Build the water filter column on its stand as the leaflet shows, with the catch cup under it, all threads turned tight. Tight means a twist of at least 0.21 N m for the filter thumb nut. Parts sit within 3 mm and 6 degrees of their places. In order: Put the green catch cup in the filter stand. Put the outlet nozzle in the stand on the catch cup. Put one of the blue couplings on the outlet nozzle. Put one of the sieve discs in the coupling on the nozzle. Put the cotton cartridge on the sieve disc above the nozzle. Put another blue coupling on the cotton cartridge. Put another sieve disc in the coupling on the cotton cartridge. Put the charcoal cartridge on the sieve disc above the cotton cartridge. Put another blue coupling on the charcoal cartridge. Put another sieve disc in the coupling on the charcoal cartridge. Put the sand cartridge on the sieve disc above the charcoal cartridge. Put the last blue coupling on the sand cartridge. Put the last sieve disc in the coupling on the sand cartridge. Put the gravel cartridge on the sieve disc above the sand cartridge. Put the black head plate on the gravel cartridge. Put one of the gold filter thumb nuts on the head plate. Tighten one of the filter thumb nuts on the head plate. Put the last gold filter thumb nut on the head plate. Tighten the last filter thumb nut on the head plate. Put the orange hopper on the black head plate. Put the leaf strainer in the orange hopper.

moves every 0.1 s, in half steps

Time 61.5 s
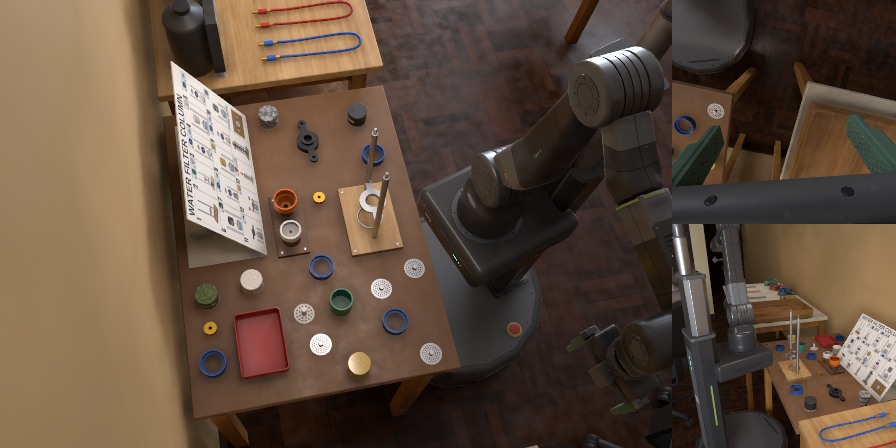C564 R616776315500600500548500412110e604686402

R498498501
B496502496
R499500503 B487508487
B476515475
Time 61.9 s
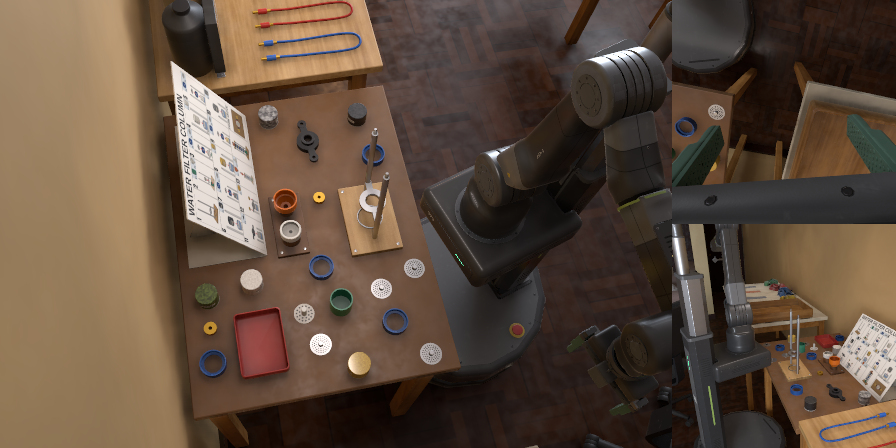C564 R617776315500600500546500411110e606687402

B465522464
B456528455
B451532450
B449533448
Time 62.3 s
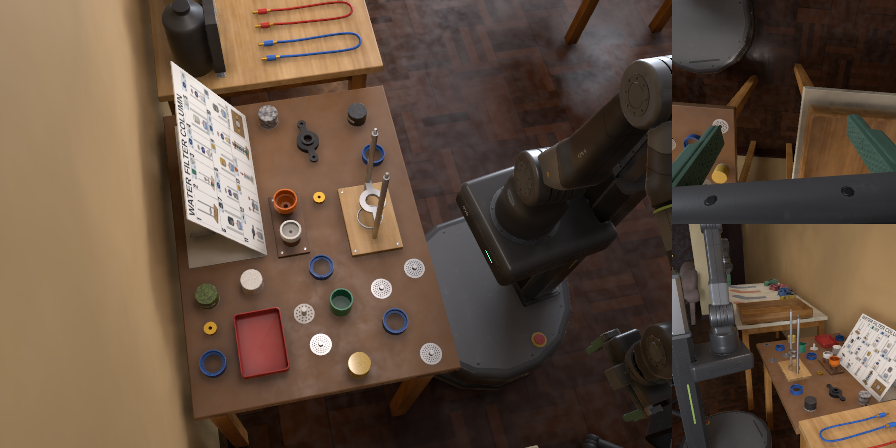C564 R624776313500600500533500406110e623687401

B451531449
B456528453
B463524461
B472517472
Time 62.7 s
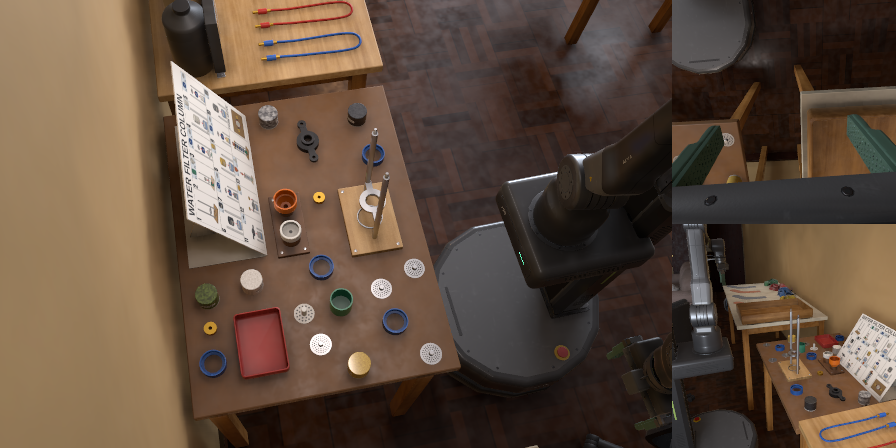C564 R630776310500600500521500402110e641686397

B484509484
hold
hold
hold
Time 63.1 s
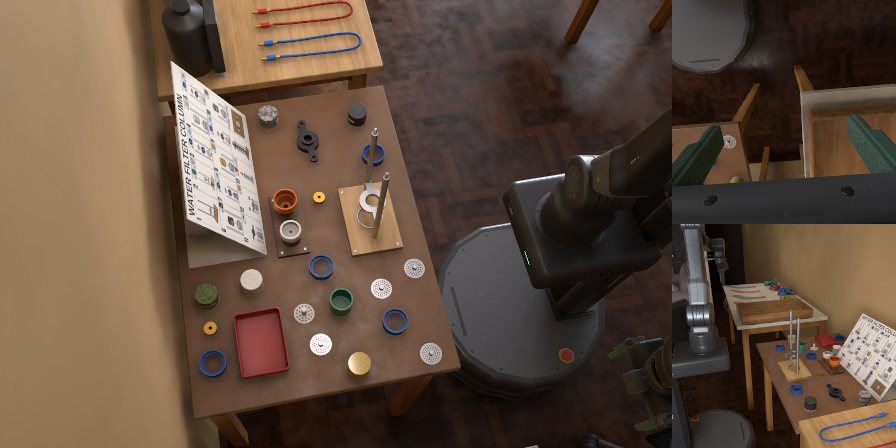C564 R630776310500600500519500402110e645686396

hold
hold
hold
hold
R497502503499504498500
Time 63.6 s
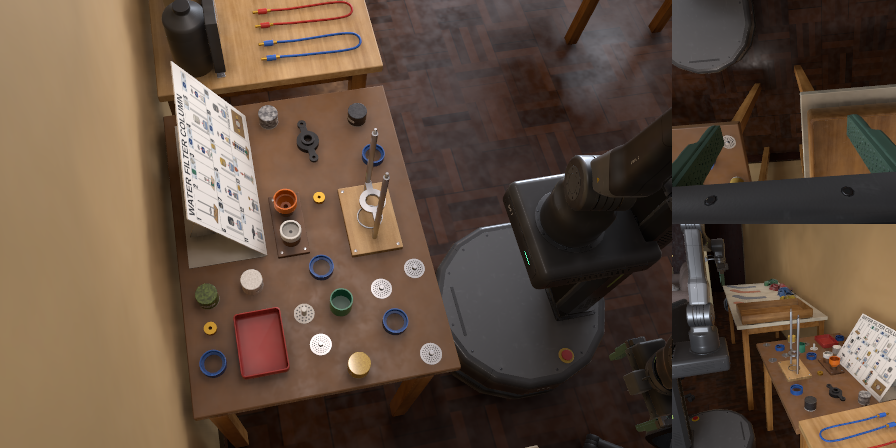C564 R630776310500600500519500402110e645686396

R494504507500510496494
R483510512499518494500
R475518518500526491487
R469524523501532488500
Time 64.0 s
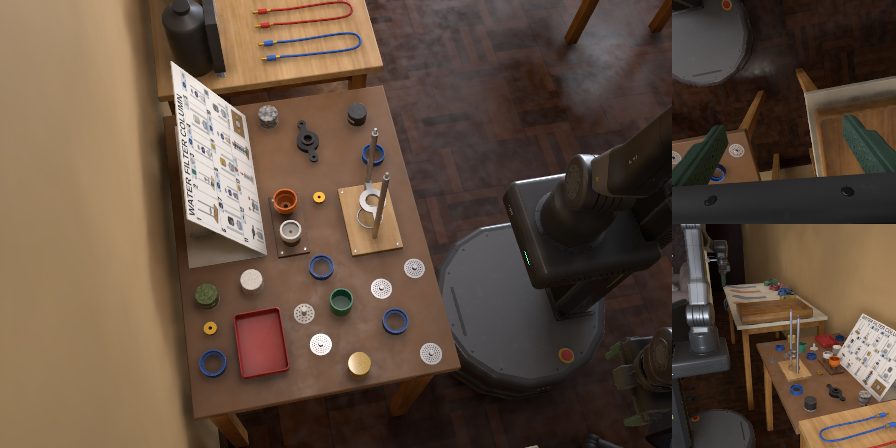C564 R627779312505600500506500400097e644686396

R466528527499534489493
R463528526499534487500
R462530528499536487492
R460532527497536488500
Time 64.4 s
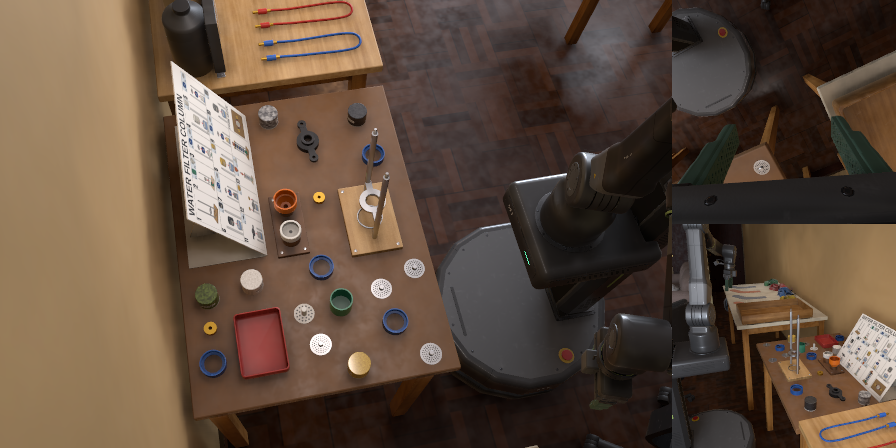C564 R620785317514599497480500402082e641686397

R461532529495536489494
R461530529495534489500
R460532527495534489500
R457534526495536489500
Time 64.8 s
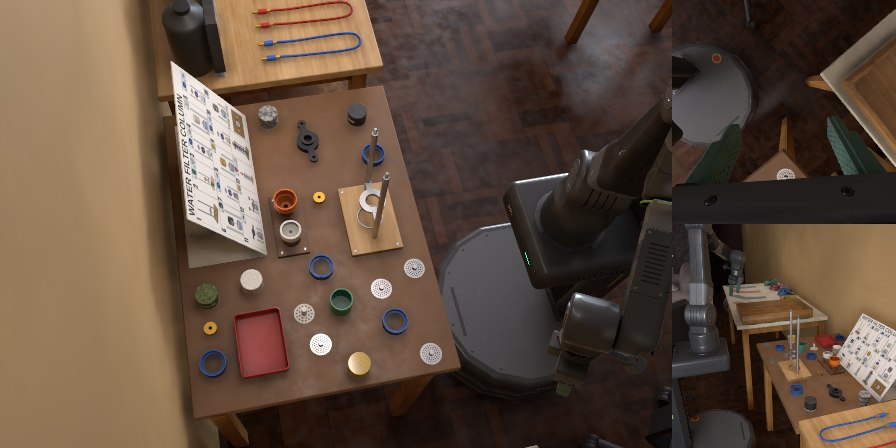C564 R611792323521597489455500411076e637686398

R458534528493536490500
R458532528494536492500
R456532529494536492500
R455534527492534493500
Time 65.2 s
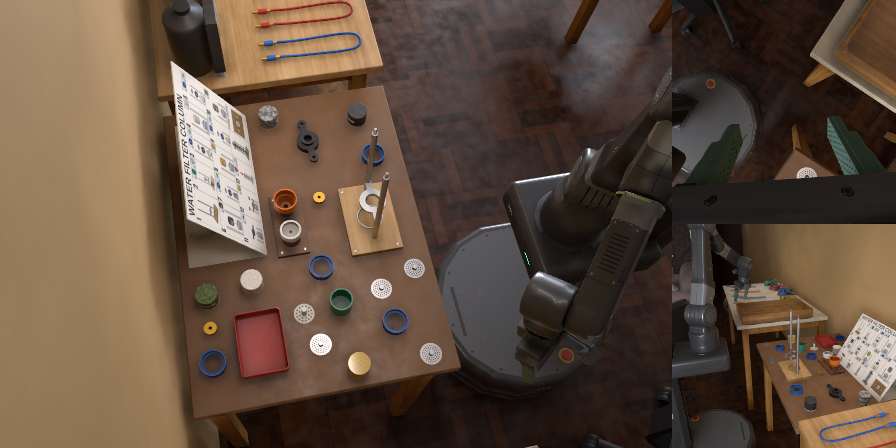C564 R601800328524595479432500427076e633687398

R455534527490534493500
R456534529490536493500
R454534530490536493500
R452534529491536495500
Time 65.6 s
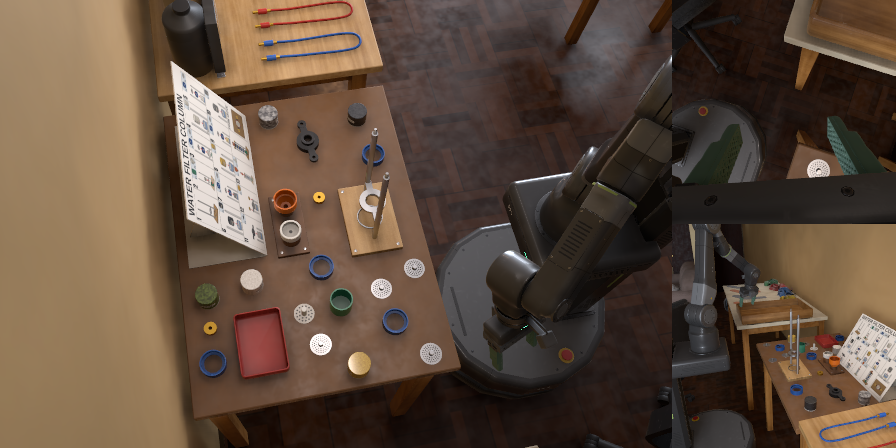C564 R591808334521591466415500447076e628687398

R452536529489536496500
R452536529489536496500
R452534529489534496500
R450534530490534498500
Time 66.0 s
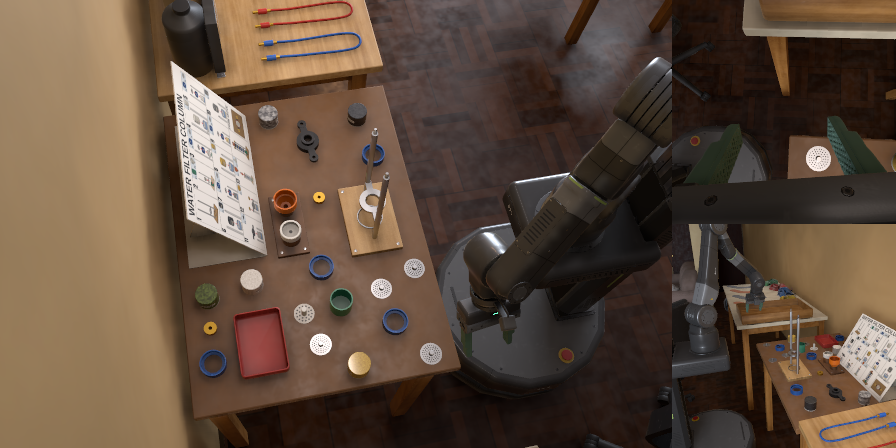C564 R581815340514588454404500472076e620689397

R448534530488536499500
R448534530488536499500
R448534530489536501500
R447534533489536501500
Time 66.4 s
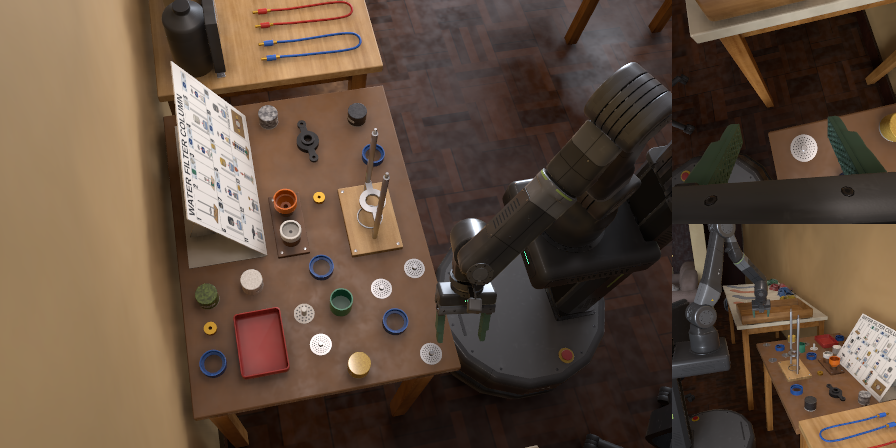C564 R569823346501583445400500499076e611692397

R447534533489536501500
R445534534490536502500
R443534535491536504500
R442532536491536504500
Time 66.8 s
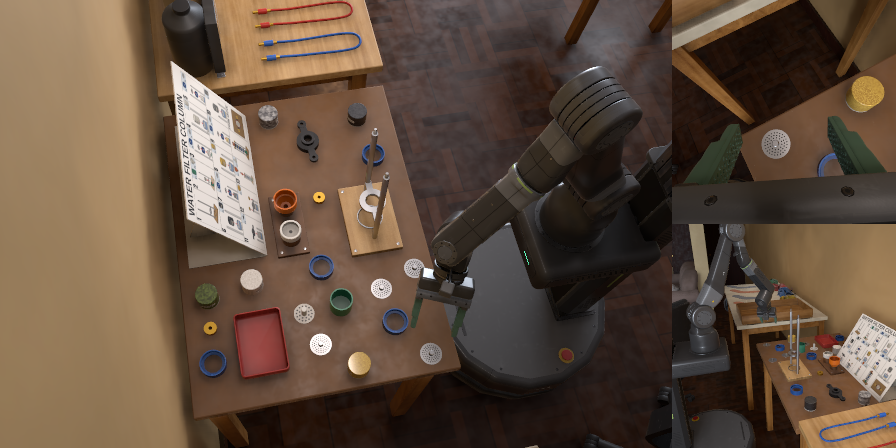C564 R557831353484579440403500526076e598697398

R442530536489536505500
R442530536489536505500
R440530536491536504500
R438530537492536506500
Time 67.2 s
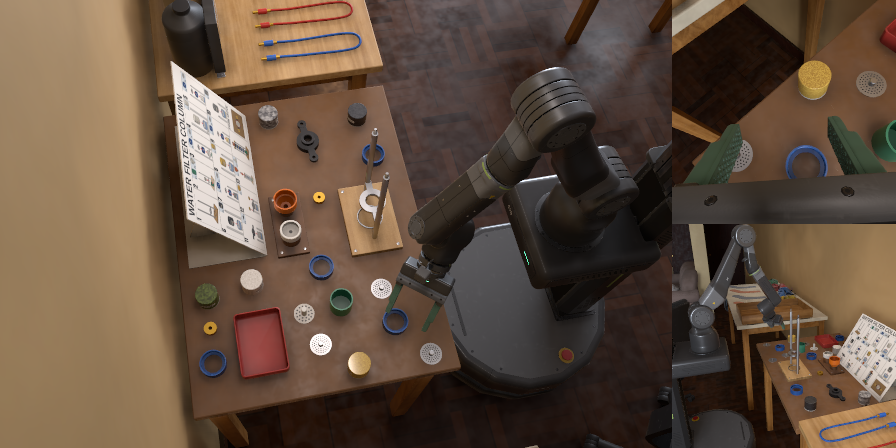C564 R543838361466574442414500551076e585703403

R439528539490536507500
R437526540490536507500
R435526541493536508500
R433526542493536508500
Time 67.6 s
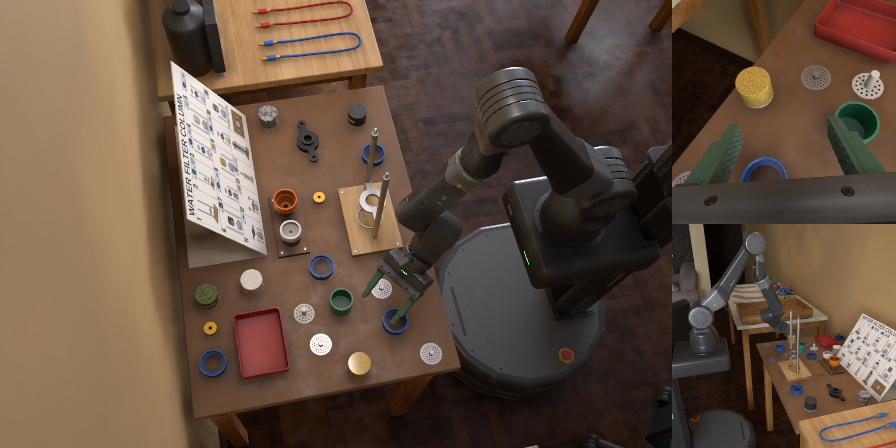C564 R529845369447568449431500572076e573712409

R433526542493536510500
R441522538495534509500
R450518534497528508500
R463512524496520506500
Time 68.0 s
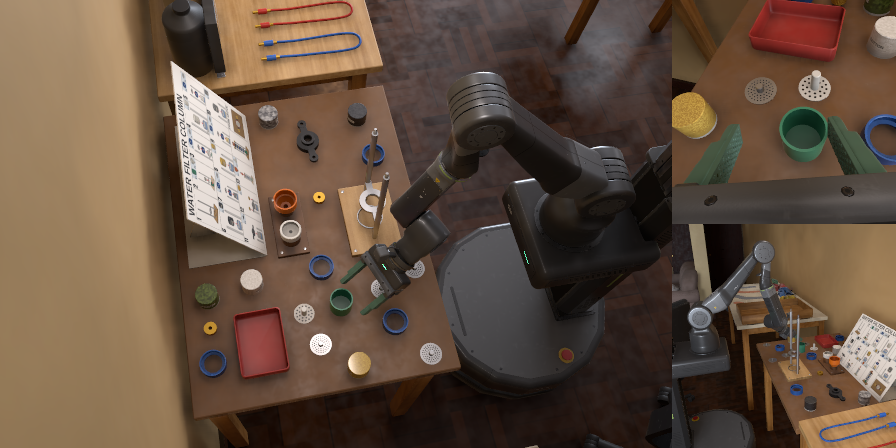C564 R516850377433563462450500587076e564720414

R476508515497514503500
R490502507
hold
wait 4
R504496498
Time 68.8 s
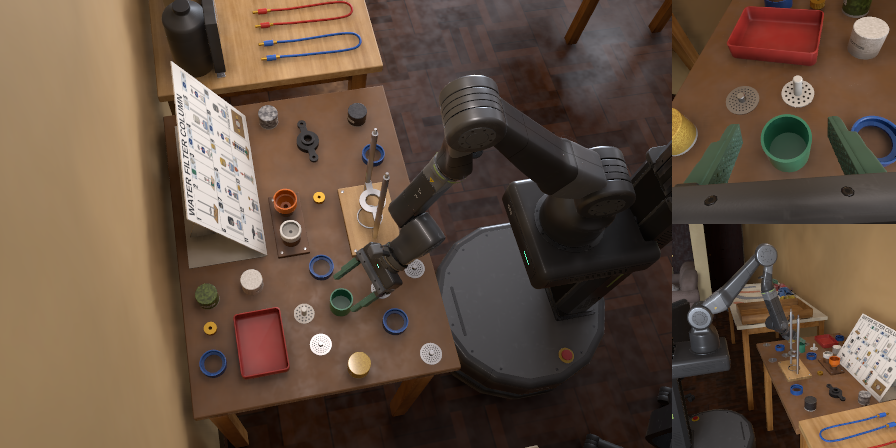C564 R512851379430562465456500590076e562723414

hold
hold
hold
R497510499
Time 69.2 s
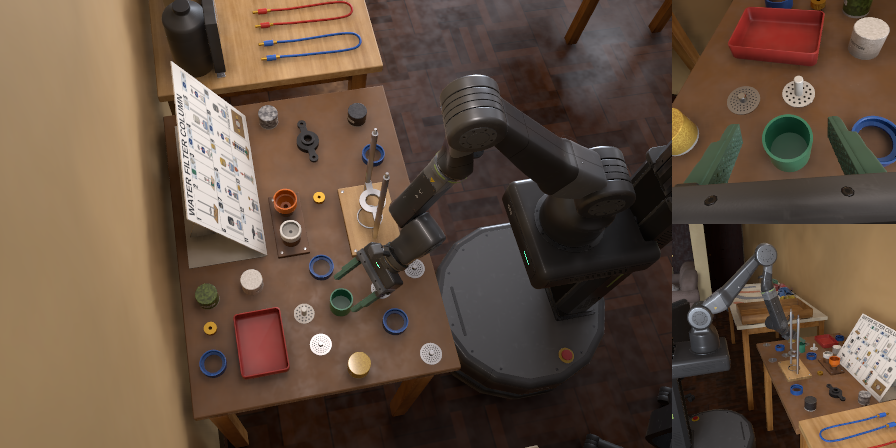C564 R512851379430562465456500590076e562722414

R495520498
R489534496
R489542496499500503500
R492544497
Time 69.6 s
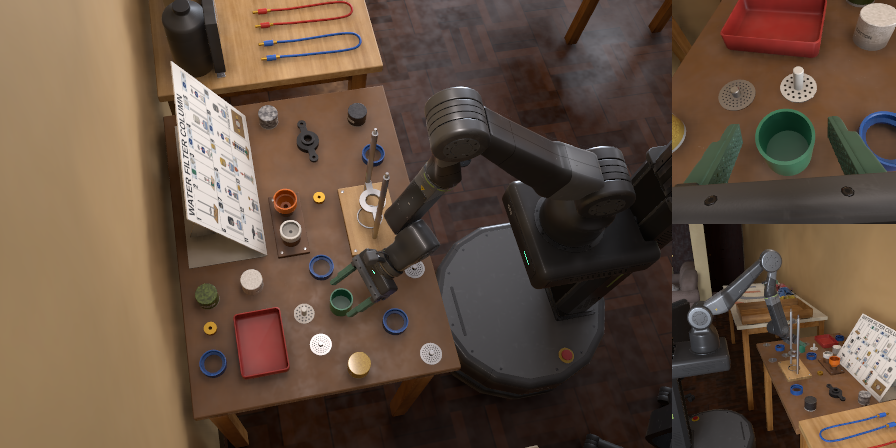C564 R510859378429561465456500590076e556730414

R497536499
R499526498
R500516500
R500508500
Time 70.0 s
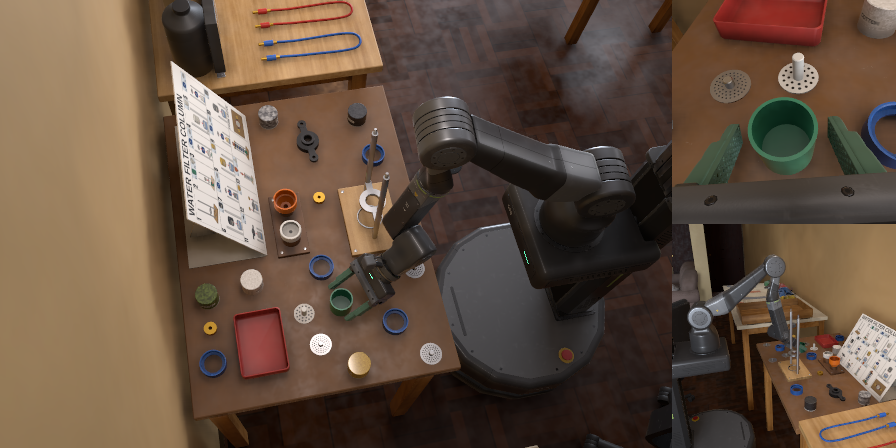C564 R509865378429561465456500590076e552736413

R503502501
hold
R502498499500500500466
hold
hold
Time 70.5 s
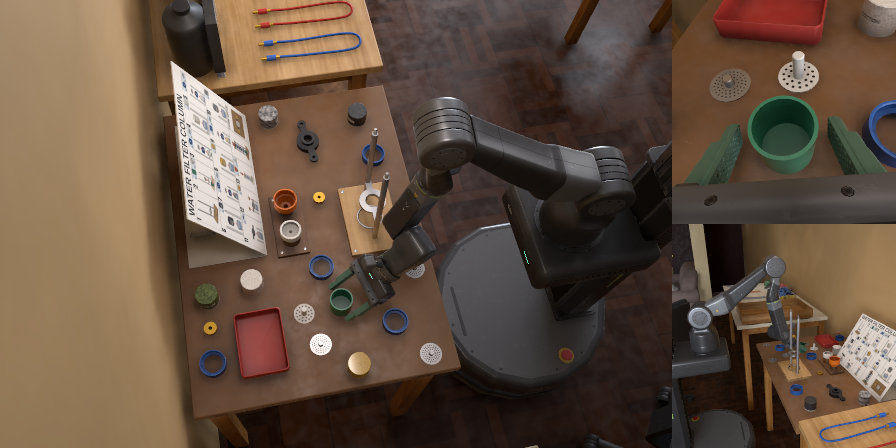C564 R510865378429561465456500590076e552736413

hold
hold
hold
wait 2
R503484501
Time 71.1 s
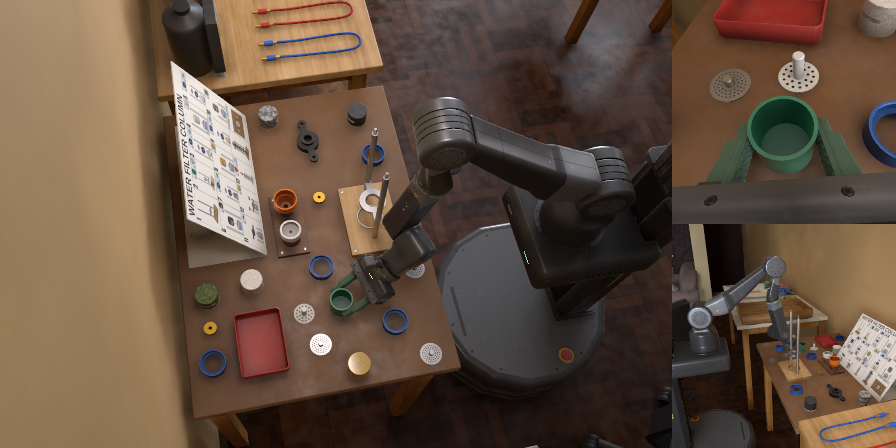C564 R510865378429561465456500590052e552736413

R506470504
R518456511500502500500
R535452524500504500500
R559454541500506500500
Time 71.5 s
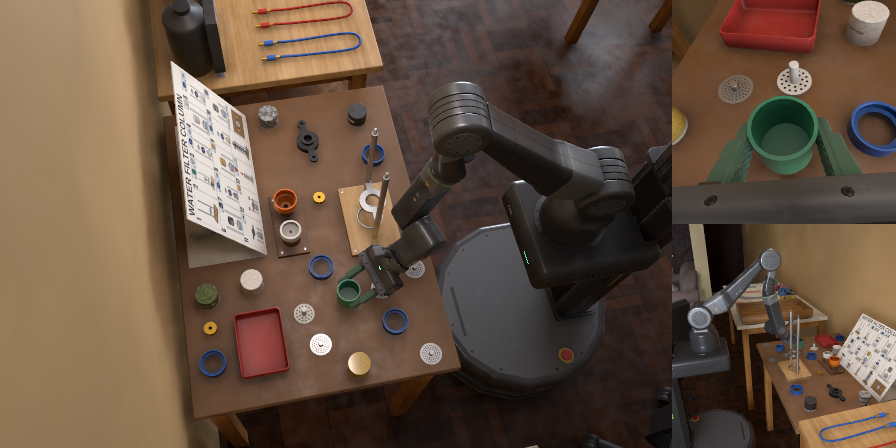C564 R515855382429561466458500591052e557728415

R576462555500508500500
R581474566500508500500
R580486573500508500500
R576494580501510502500
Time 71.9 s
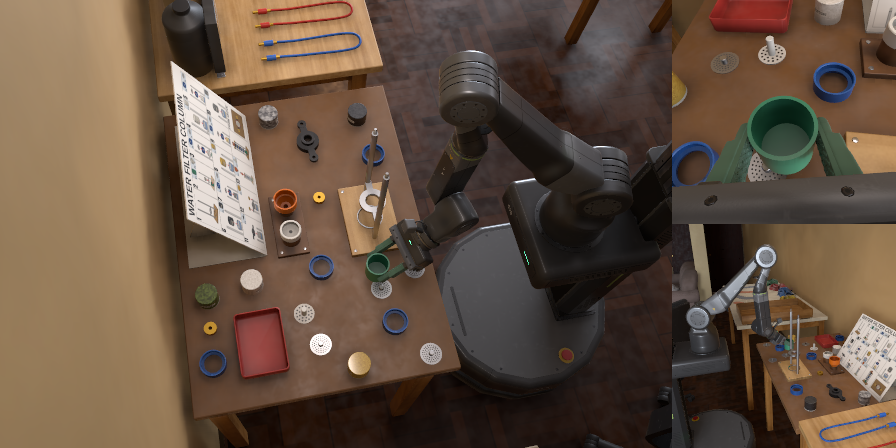C564 R532851397427562471463500593052e561723428

R573502583500510500500
R565510589500510500500
R557514595500512500500
R541520600500512500500
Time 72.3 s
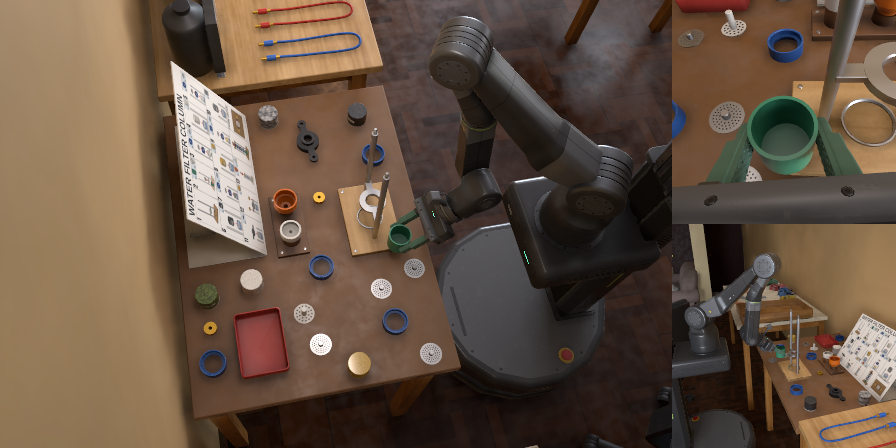C564 R545853417424561477471500596052e561730453

R527522602500512500500
R506522594500512500500
R490520579500512500500
R483514554502508499500
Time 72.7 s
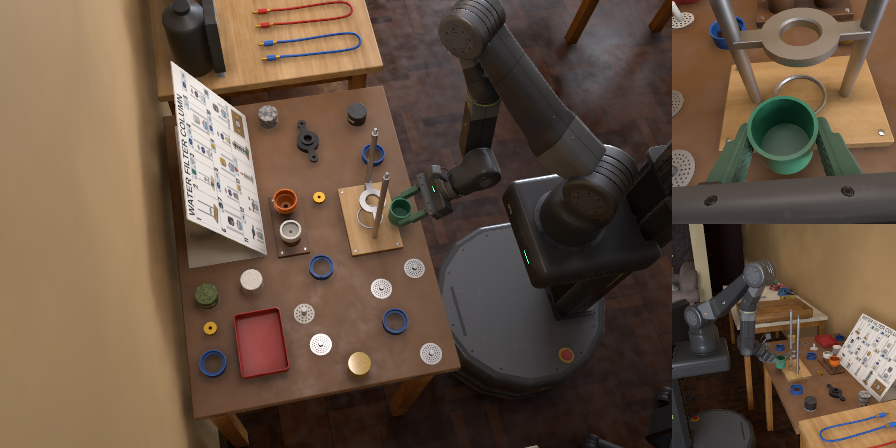C564 R545858436423561483479501598052e569735475

R485508533502506499500
R490502516
hold
hold
hold
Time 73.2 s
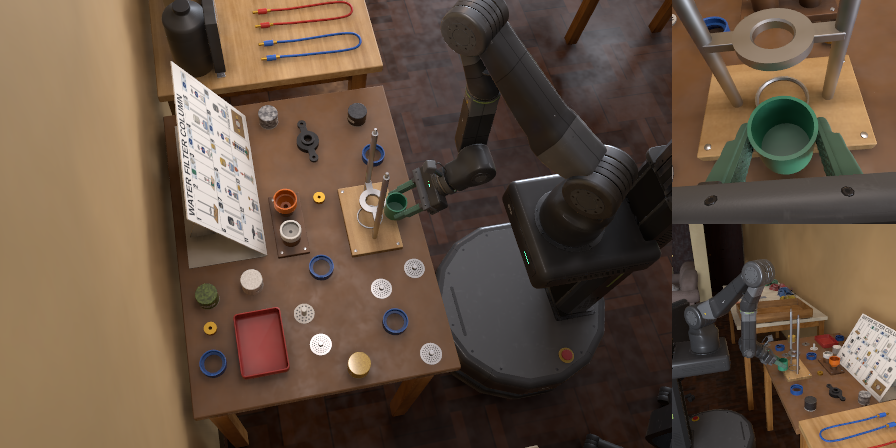C564 R543858439423561485481500598052e571734476

R487498495
R470498492
R456498490
R450500488
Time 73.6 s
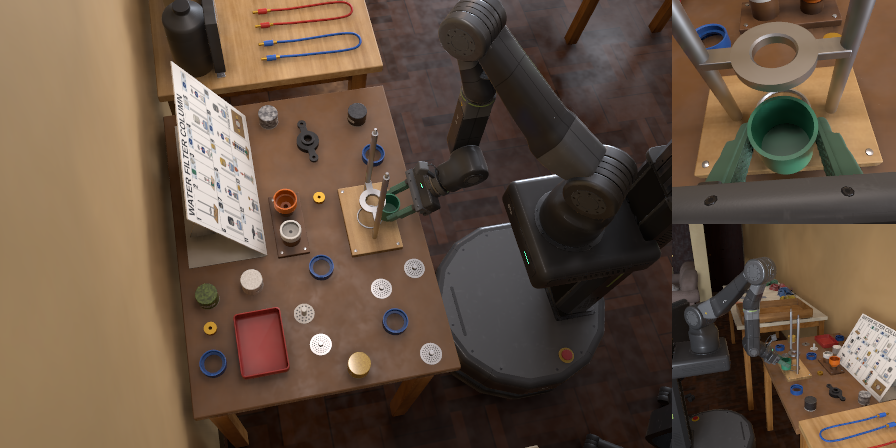C564 R538858438422561485481500598052e569732470

R453500489
R460498490
R475500494
R488502497
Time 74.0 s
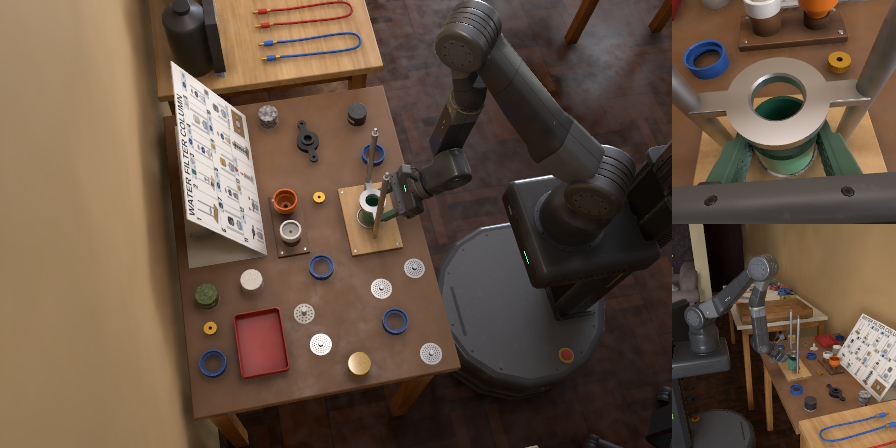C564 R529859436423561485481500598052e566731463

R497502497
R501502497
R502504499
R502506499
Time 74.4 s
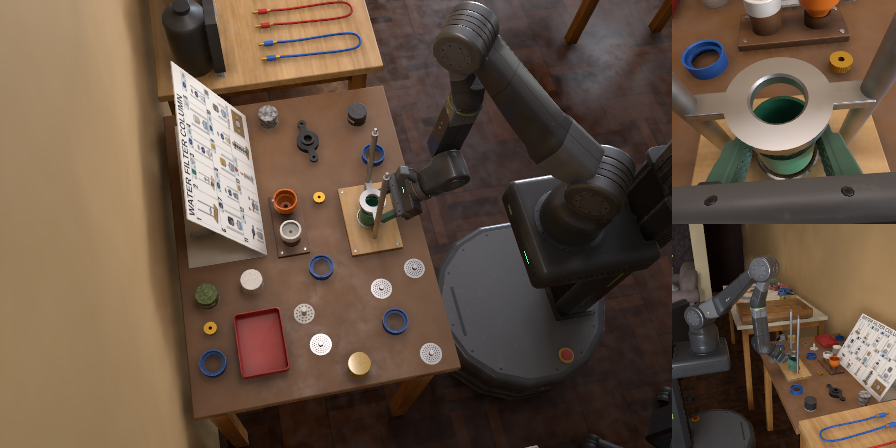C564 R528860436423561485481500598052e565732463

R502506499
R502504499
R502502499
hold
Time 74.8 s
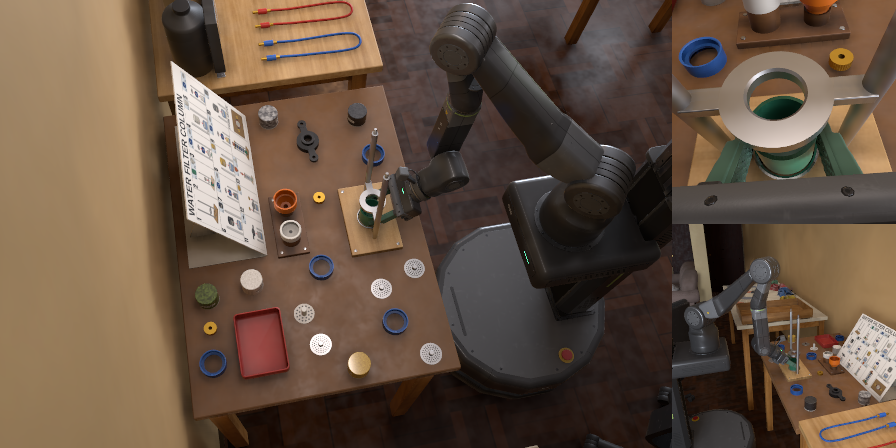C564 R528861436422561485481500598052e564733464

hold
R504500498500500500510
hold
hold
hold
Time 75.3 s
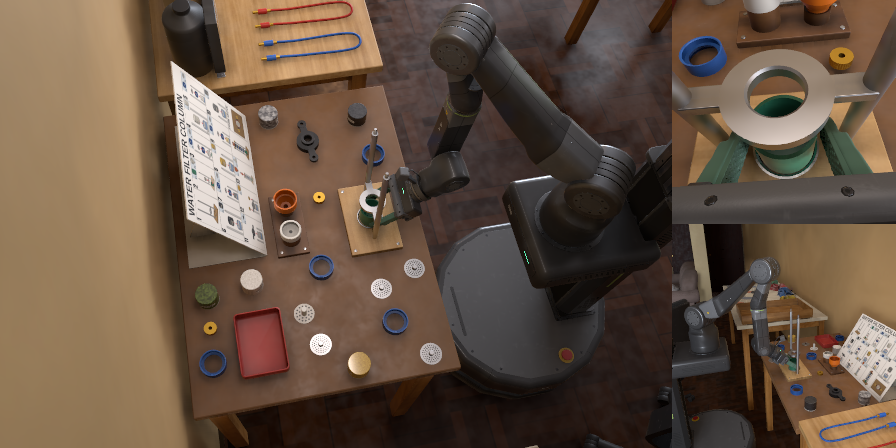C564 R528861436422561485481500598062e564734464

R506494499
R516484501
R532472503501500497500
R546458505500500496500
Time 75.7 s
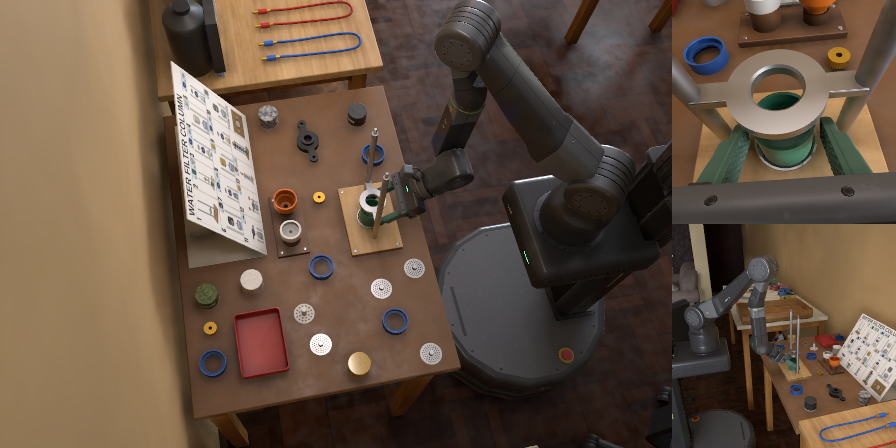C564 R532858437423562485481500598062e567730465

R554448497500500487503
R558446482502498475500
R557452467506498469506
R554460460508498465500
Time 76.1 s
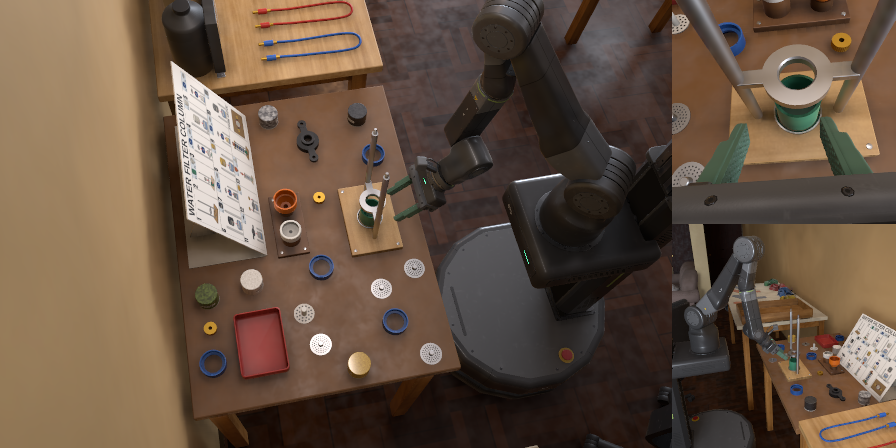C564 R543847434434573486480501598062e581711455

R547468459514500467509
R537472461518500472500
R527476459519500478503
R508472455524504485500e546464404
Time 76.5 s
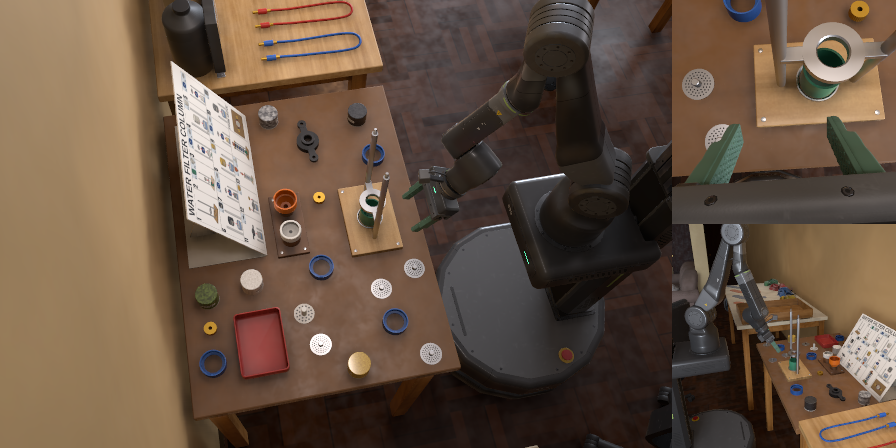C564 R552841425450586495480494598074e594697433

R491470447526506490500
R468470435524506500500
R449472427519508509500
R435478424514510516500
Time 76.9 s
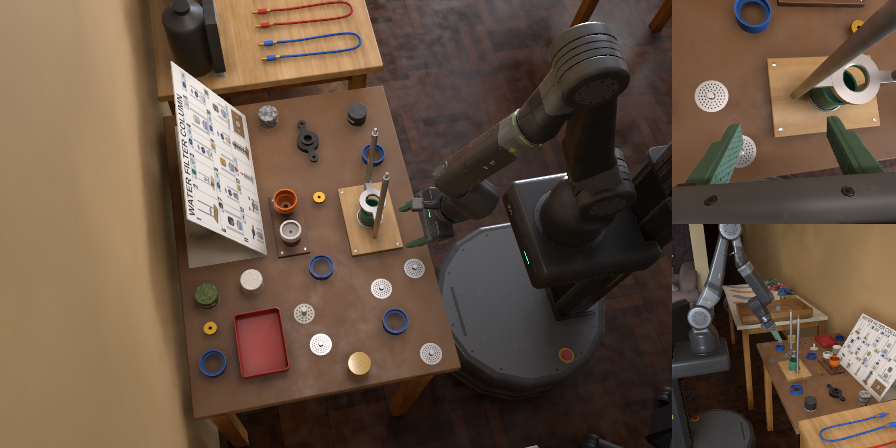C564 R546835412451586513485477596074e600693414

R427484428507512519500
R420492436500514520500
R415498444498516519500
R408506458493518519500
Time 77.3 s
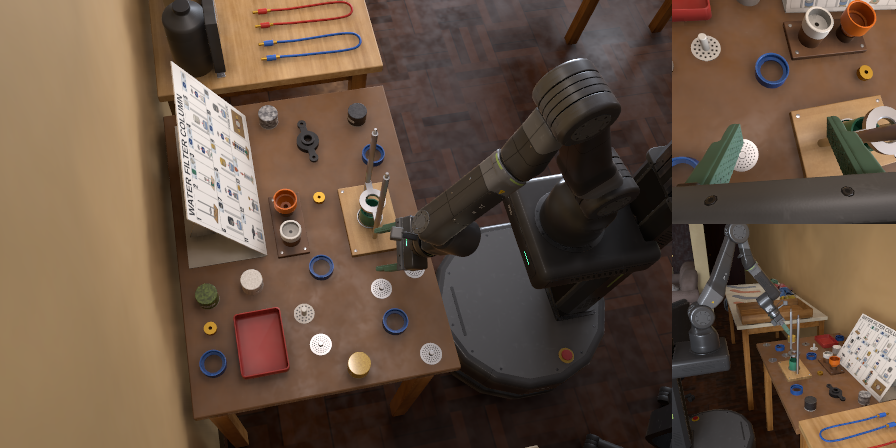C564 R528833398441578520499474597074e593699402

R405510475489522518500
R403514499488524517500
R404516520487526515500
R408516540487526515500
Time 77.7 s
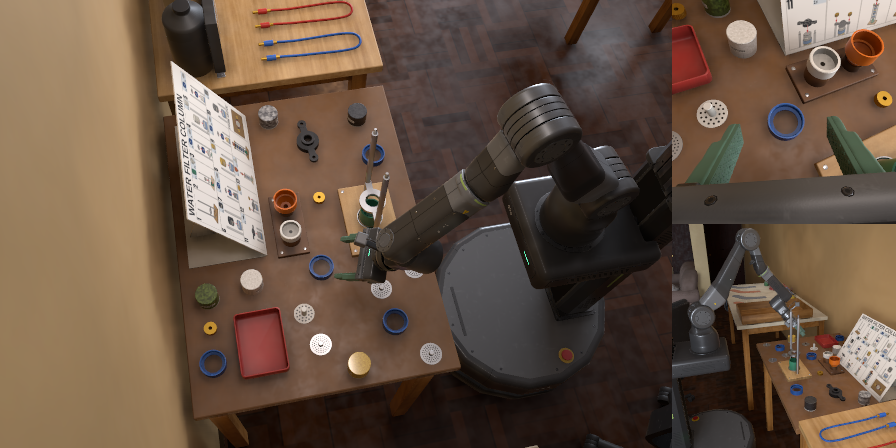C564 R507836396436573525519483597074e581707398

R415516554487526515500
R423514568488526512500
R431514576490524511500
R444510574492522510500
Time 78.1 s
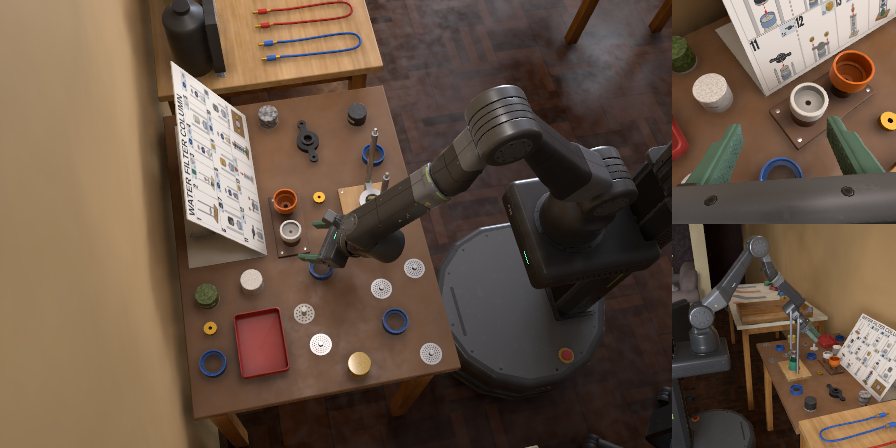C564 R489840409435570531538494592074e570715404

R456508567493518508500
R471504551496512506500
R482504533497508503500
R491500515
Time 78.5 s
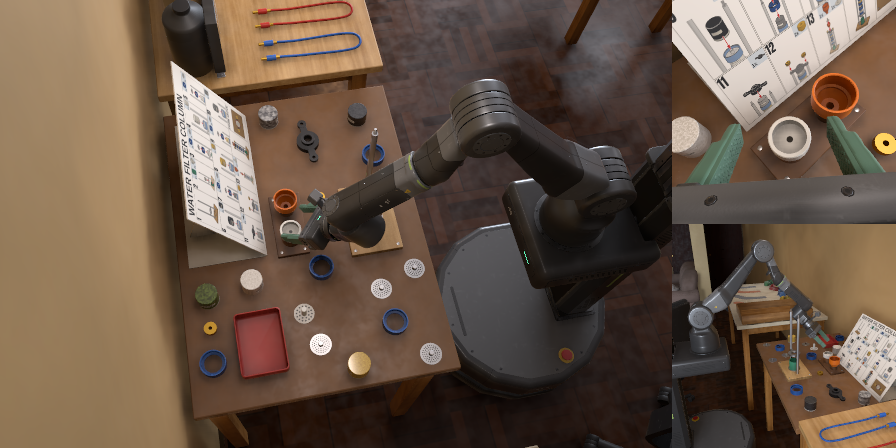C564 R482842420436568535548500588074e565719410

hold
R503498501
hold
R503500501
R499510503
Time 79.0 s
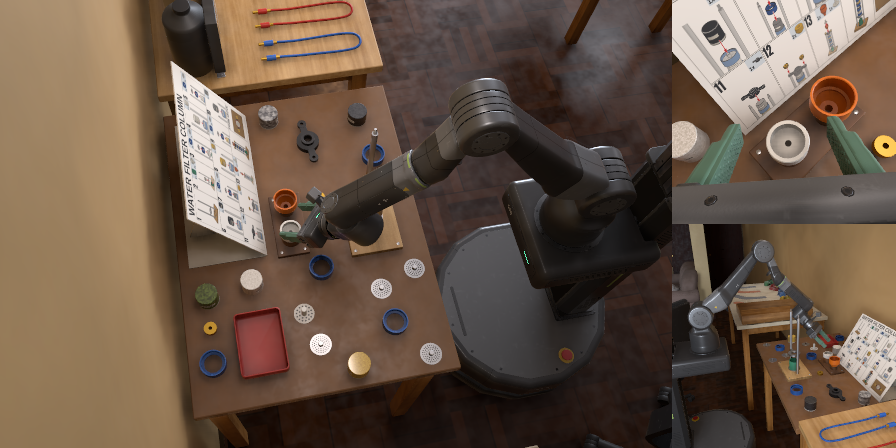C564 R481842421436568535548500588074e565719410

R495524504
R492540506
R491550509
R494550505
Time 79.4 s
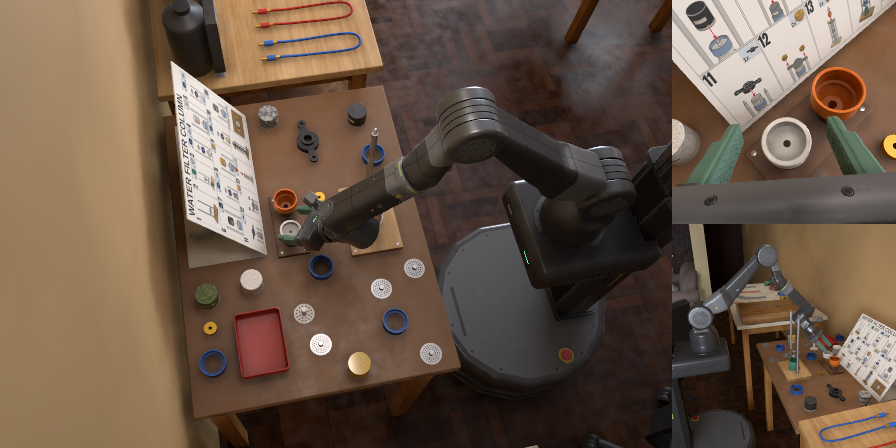C564 R479850422436568535548500588074e560725410

R497542503
R501530502
R500520500
R502508499
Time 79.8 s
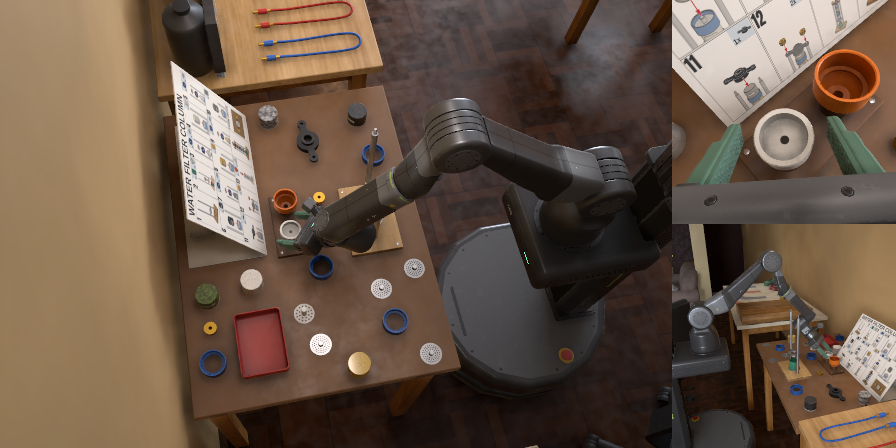C564 R479857422436568535548500588074e556731408

hold
hold
R500498500501502502466
R500500500
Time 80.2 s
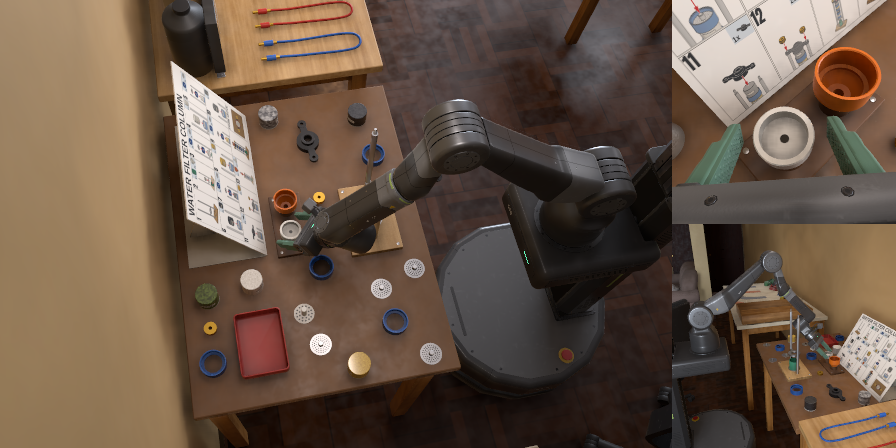C564 R479857423436568536549500587074e556731408

R502500499500500500500
hold
hold
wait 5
R501498502
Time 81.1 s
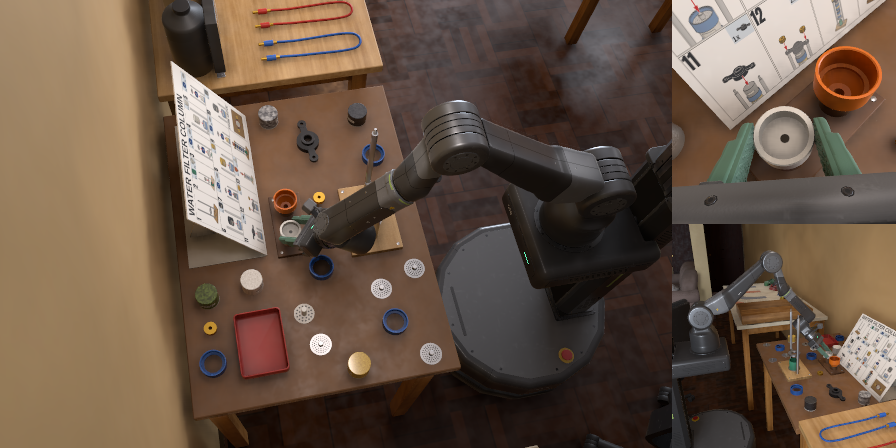C564 R479858422436568536549500587051e556732408

hold
hold
hold
R503484501
R503470501
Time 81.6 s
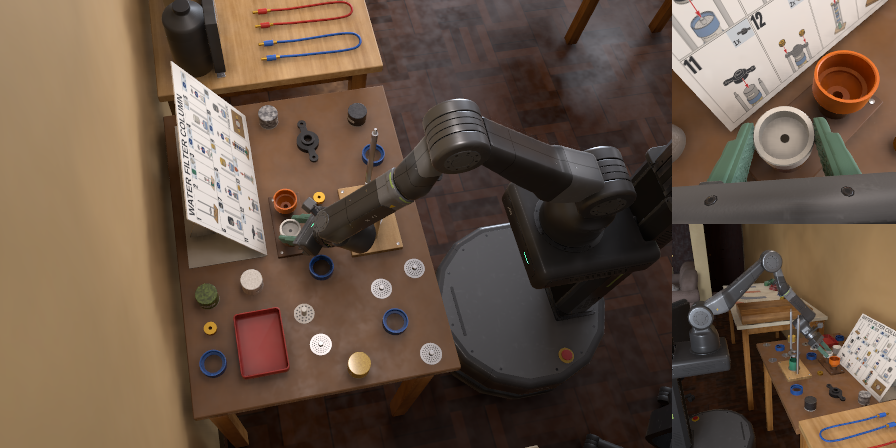C564 R479856423436568536549500587051e556731408

R502454499
R505448496500498500500
R518452481501494497500
R532460465501488493500
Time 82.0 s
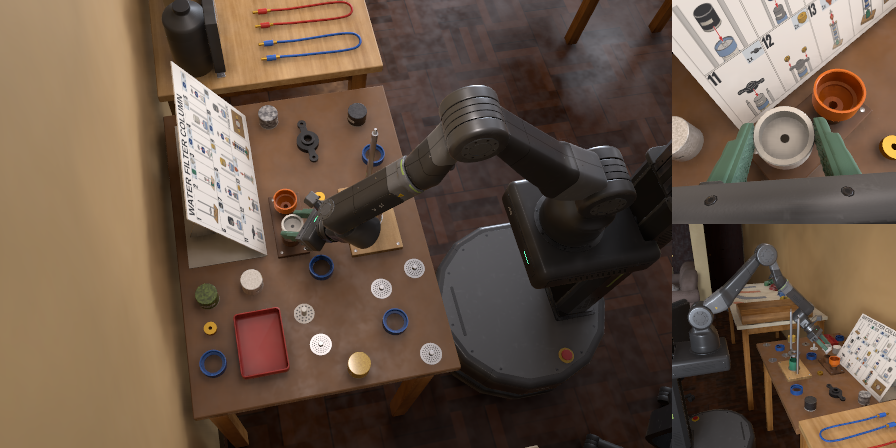C564 R481846420436569534546499589051e562723409

R551462448502482490500
R566464441502476490500
R576466441501474488500
R584470448503472488500
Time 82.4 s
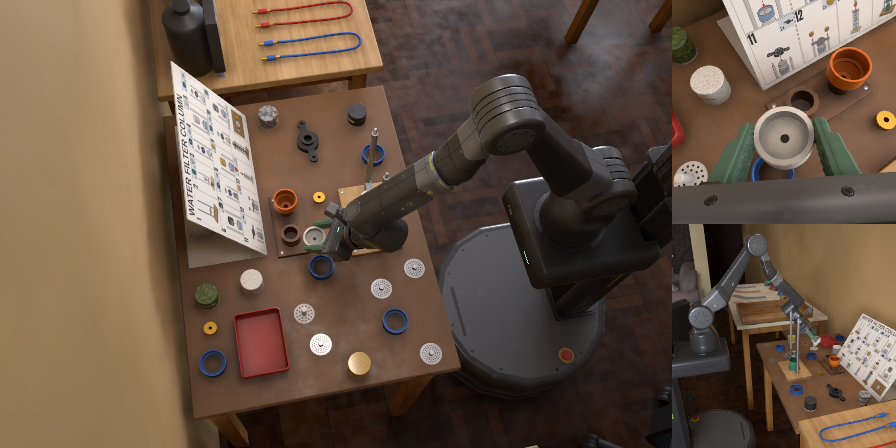C564 R496838408436573524529494595051e573712407

R590472456503472488500
R594474466501472488500
R597476477501470488500
R601478489501470488500
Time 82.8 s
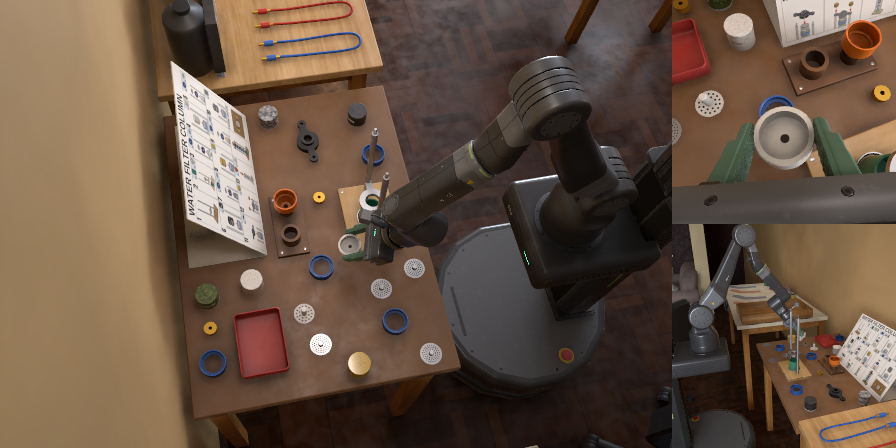C564 R516833401439578512507490599051e586702407

R601480504499472489500
R600484516498474490500
R594486532497474493500
R587488546495476498500
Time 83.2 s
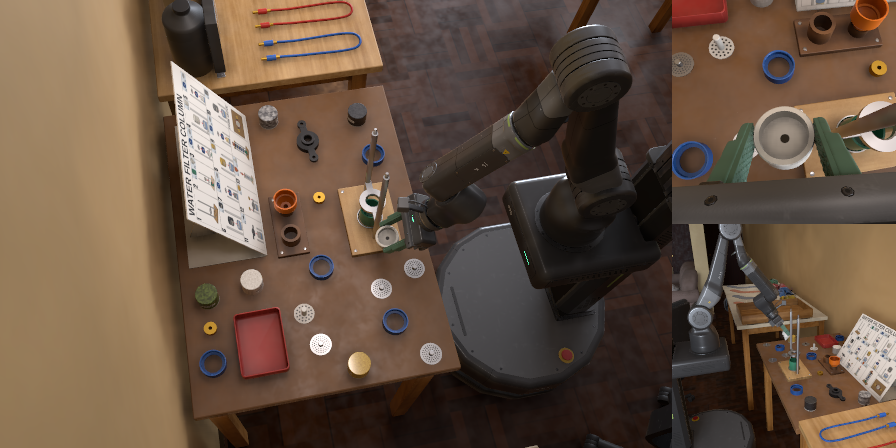C564 R536829406442581499487492599051e600693415

R571492564493482503500
R551496578493488508500
R527502589492494512500
R508504593490500518500
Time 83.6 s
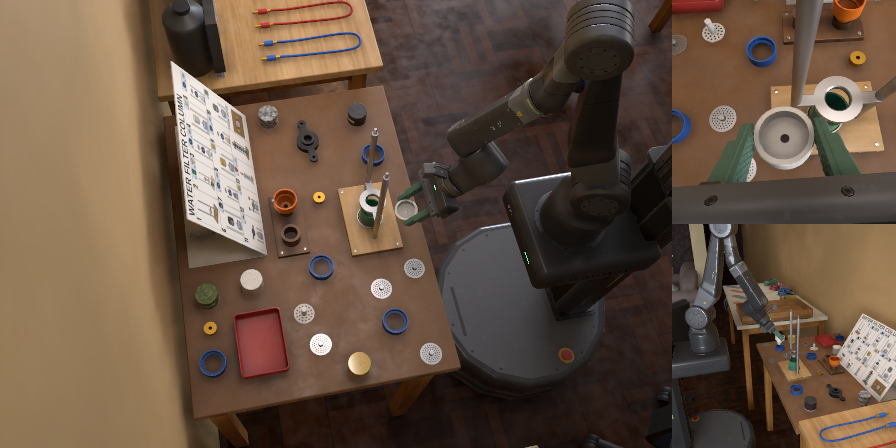C564 R545829423437577489479497598051e605691429

R496508588490502518500
R490510575494502516500
R491510553497502512500
R495510533497502508500
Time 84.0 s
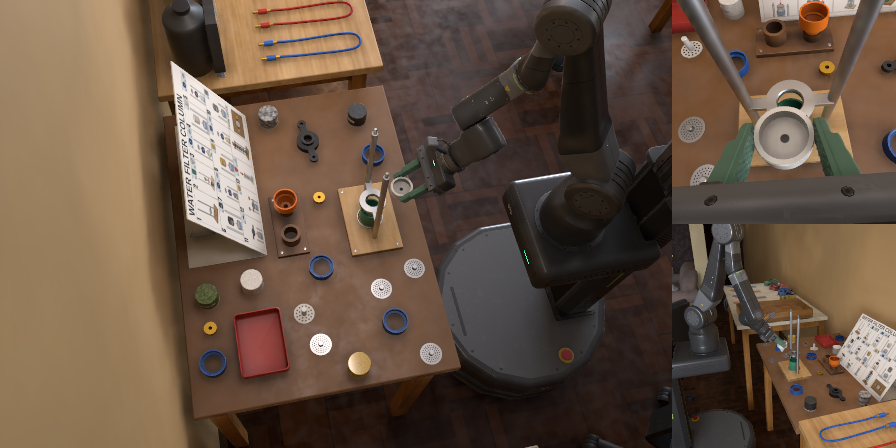C564 R544831438429569486481500598051e600696445

R499504516
R500500504499500503500
hold
hold
